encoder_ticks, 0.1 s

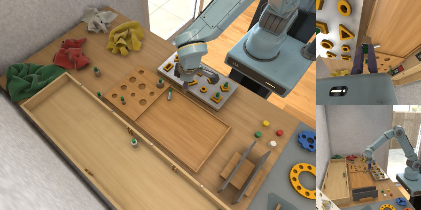R joints -3 29 -19 107 -2 54 23, 530 -89 94, -1 0 -100, 86 51 -1, 11. Torso joints 456. Base. Camera 918 157 737, -35 -36 -87, -68 73 -3
2009,2377,1832,3268,2026,2661,2312,11,456,0,0,2048

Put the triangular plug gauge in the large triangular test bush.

1987,2351,1786,3316,2054,2649,2426,0,456,0,0,2048
